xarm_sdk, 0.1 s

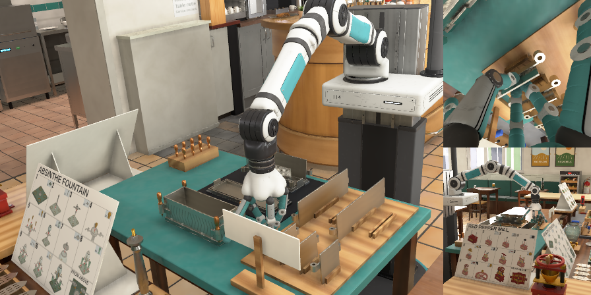R 747 51 915, 0 3 -100, 9 100 3, 0, tips 0 -8 146, 104 -34 136, 5 6 148, -6 6 147, -105 -34 136. Base. Camera 1520 599 1497, -70 -61 -37, -62 78 -9
arm.set_servo_cartesian([746.5, 51.0, 914.8, 178.1, -0.2, 174.8])
arm.set_gripper_position(2)
arm.move_thumb(0.0, -7.9, 145.7)
arm.move_index(104.5, -34.1, 136.2)
arm.move_middle(5.2, 5.8, 148.3)
arm.move_ring(-6.3, 6.1, 146.7)
arm.move_little(-104.9, -34.3, 136.1)
base.move(0.0, 0.0, 0.0)

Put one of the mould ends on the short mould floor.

arm.set_servo_cartesian([747.0, 50.2, 916.3, 178.2, -0.1, 174.8])
arm.set_gripper_position(0)
arm.move_thumb(0.0, 6.1, 136.9)
arm.move_index(98.5, -32.1, 140.1)
arm.move_middle(-5.8, -7.7, 138.2)
arm.move_ring(3.6, -4.9, 137.3)
arm.move_little(-100.4, -32.8, 139.8)
base.move(0.1, -0.2, 0.0)
